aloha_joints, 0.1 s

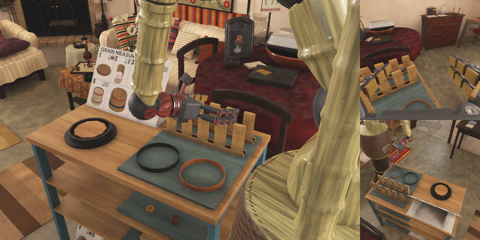R joints -13 30 35 100 -68 76 -14, 473 -150 283, -9 -94 -32, -100 9 1, 132. Torso joints 406. Base. Camera -139 501 766, 67 -53 -51, -63 -78 -1
[-0.230, 0.529, 0.613, 1.754, -1.182, 1.331, -0.245, 1.00, 0.406, 0.000, 0.000, 0.000]

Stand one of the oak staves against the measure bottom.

[-0.229, 0.528, 0.614, 1.755, -1.182, 1.330, -0.244, 1.00, 0.406, 0.007, 0.041, -0.020]
